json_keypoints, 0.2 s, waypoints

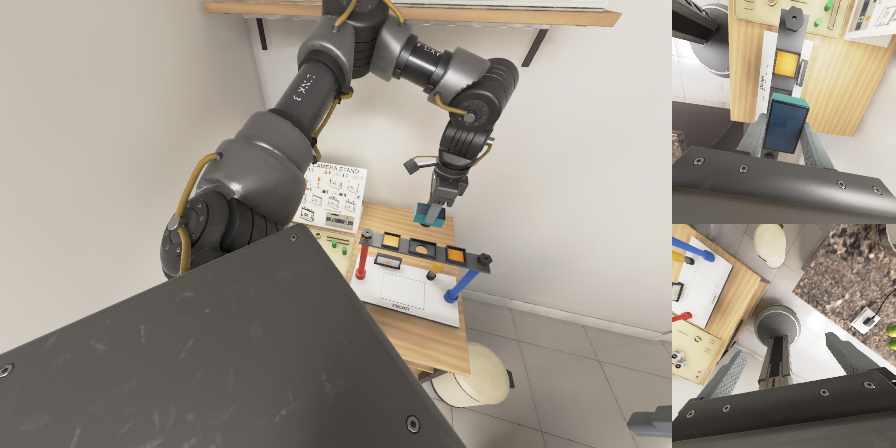R 351 -161 536, 0 0 -100, 0 -100 0, 110. L 518 280 419, 0 1 -100, 77 63 0, 45. Base. Head 58 49. Camera 91 65 834, 35 56 -75, 85 -53 0
{"right": {"points": [351.0, -161.4, 656.0, 351.0, -96.2, 536.1, 351.1, -226.2, 535.9]}, "left": {"points": [517.6, 279.1, 539.0, 542.8, 300.8, 419.1, 492.3, 259.5, 418.8]}, "base": [0.0, 0.0, 0.000], "head": [1.008, 0.848]}

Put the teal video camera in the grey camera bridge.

{"right": {"points": [351.7, -160.3, 655.9, 351.6, -95.2, 536.0, 351.6, -225.2, 535.8]}, "left": {"points": [525.0, 260.9, 496.8, 545.9, 279.6, 376.9, 503.9, 243.3, 376.8]}, "base": [-0.1, 0.1, 0.000], "head": [1.006, 0.849]}
